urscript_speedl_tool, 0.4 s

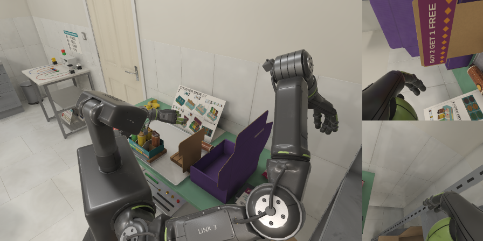R 333 351 491, 0 100 0, 96 0 27, 96, tips 15 -12 123, 21 106 124, 4 106 125, -12 107 122, -28 105 102. L -28 660 1042, 56 49 67, -81 16 57, 66, tips 15 -6 125, 24 -87 126, 6 -87 125, -10 -40 66, -22 -39 59. Base. Camera 1732, -1 54 84, 100 2 0

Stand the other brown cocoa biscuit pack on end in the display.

speedl(in_tool([0.000, 0.000, 0.000, 0.00, 0.00, 0.00]), a=5) # right
rq_move(0) # right
set_thumb([0.000, 0.000, 0.000]) # right
set_index([0.000, 0.000, 0.000]) # right
set_middle([0.000, 0.000, 0.000]) # right
set_ring([0.000, 0.000, 0.000]) # right
set_little([0.000, 0.000, 0.000]) # right
speedl(in_tool([0.009, 0.033, 0.113, -0.40, 0.88, -0.55]), a=5) # left
rq_move(80) # left
set_thumb([0.000, 0.000, 0.000]) # left
set_index([0.000, 0.000, 0.000]) # left
set_middle([0.000, 0.000, 0.000]) # left
set_ring([0.000, 0.000, 0.000]) # left
set_little([0.000, 0.000, 0.000]) # left
set_base([0.000, 0.000, 0.000])
